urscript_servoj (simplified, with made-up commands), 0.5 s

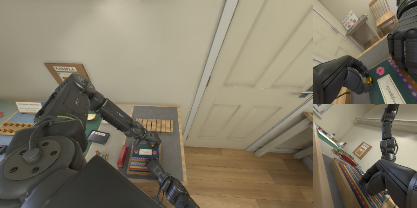R joints 11 9 -75 78 -23 7 35, 271 205 39, 17 62 -76, 20 73 65, 0, tips 7 35 101, 17 36 103, 4 43 106, -11 40 102, -23 40 92. L joints 78 58 -139 106 -29 -11 100, 380 230 53, 1 -2 -100, -65 76 -2, 23, tips 12 -19 105, 19 -55 105, 5 -54 105, -8 -36 47, -18 -35 43. Torso joints 868. Base. Head 33 46. Camera 120 46 739, 58 38 -72, 54 -84 0
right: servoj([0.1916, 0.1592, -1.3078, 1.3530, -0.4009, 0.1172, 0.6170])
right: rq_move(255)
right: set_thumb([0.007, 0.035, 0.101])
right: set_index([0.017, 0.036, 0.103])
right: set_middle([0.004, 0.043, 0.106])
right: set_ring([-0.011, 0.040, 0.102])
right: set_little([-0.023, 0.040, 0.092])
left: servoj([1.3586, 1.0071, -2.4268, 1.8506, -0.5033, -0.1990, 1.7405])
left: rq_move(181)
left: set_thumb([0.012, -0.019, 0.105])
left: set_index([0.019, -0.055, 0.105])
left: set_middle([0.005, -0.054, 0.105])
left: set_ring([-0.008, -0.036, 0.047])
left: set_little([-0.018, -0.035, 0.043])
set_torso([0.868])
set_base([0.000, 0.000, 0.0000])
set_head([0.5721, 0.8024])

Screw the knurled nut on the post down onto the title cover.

right: servoj([0.1932, 0.1564, -1.3082, 1.3448, -0.3996, 0.1203, 0.6197])
right: set_thumb([0.007, 0.034, 0.101])
right: set_middle([0.004, 0.040, 0.104])
right: set_little([-0.023, 0.039, 0.092])
left: servoj([0.9758, 0.9234, -2.0163, 2.0258, 0.0654, -1.2818, 2.1346])
left: rq_move(198)
left: set_thumb([0.013, -0.023, 0.104])
left: set_index([0.020, -0.055, 0.105])
left: set_ring([-0.008, -0.033, 0.055])
left: set_little([-0.018, -0.033, 0.050])
set_base([0.000, 0.000, 0.0001])
